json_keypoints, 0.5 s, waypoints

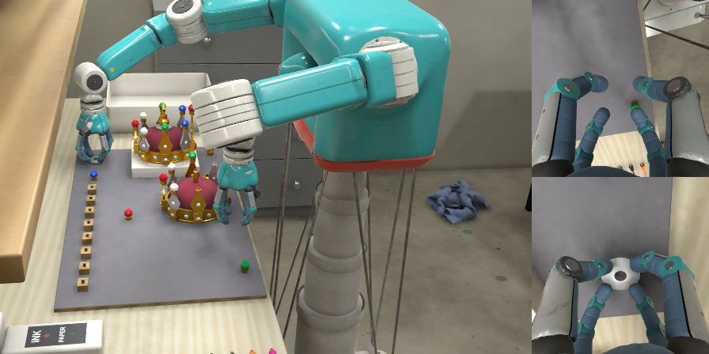R 571 -340 26, 0 1 -100, 58 -81 -1, 28, tips 0 -19 122, 22 0 122, 0 22 122, -22 0 122. L 273 129 100, 0 0 -100, -87 -50 0, 39, tips 0 26 123, 26 0 123, 0 -26 123, -26 0 123. Base. Camera 485 1355 819, -19 -87 -45, -98 19 5
{"right": {"points": [571.3, -341.9, 146.1, 557.2, -320.6, 26.5, 585.1, -359.7, 25.8], "thumb": [0.0, -19.5, 121.6], "index": [22.2, 0.0, 121.6], "middle": [0.0, 22.0, 121.9], "ring": [-21.8, 0.0, 122.1]}, "left": {"points": [272.6, 128.1, 219.6, 247.3, 114.0, 99.6, 298.2, 143.2, 99.7], "thumb": [0.0, 26.3, 123.0], "index": [26.0, 0.0, 123.1], "middle": [0.0, -25.9, 123.1], "ring": [-25.6, 0.0, 123.2]}, "base": [0.0, 0.0, 0.000]}

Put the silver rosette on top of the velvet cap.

{"right": {"points": [557.7, -276.4, 182.6, 546.5, -260.9, 62.9, 565.9, -287.9, 62.3], "thumb": [0.0, -1.5, 111.6], "index": [-3.8, 0.0, 106.6], "middle": [0.0, -5.0, 105.9], "ring": [5.2, 0.0, 106.1]}, "left": {"points": [266.1, 200.6, 177.4, 240.5, 186.6, 57.3, 291.7, 216.0, 57.5], "thumb": [0.0, 26.4, 123.0], "index": [26.9, 0.0, 122.8], "middle": [0.0, -26.0, 123.0], "ring": [-26.0, 0.0, 123.3]}, "base": [-0.2, 0.0, 0.000]}
